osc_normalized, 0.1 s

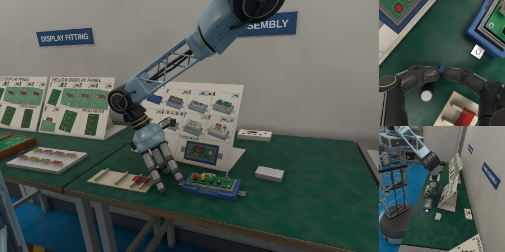R 384 241 793, 33 -27 -90, -37 -92 14, 5, tips 0 -15 158, 30 113 165, 0 13 160, -30 114 166. Base. Camera 86 -453 1216, 46 82 -34, 86 -50 -5

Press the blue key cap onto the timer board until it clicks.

[0.000, 0.000, 0.000, 0.000, 0.000, 0.000, 1.00, 0.000, 0.000, 0.000, 0.000, -0.012, 0.015, 0.000, 0.000, 0.000, 0.000, 0.000, 0.000, 0.000, 0.000, 0.000]
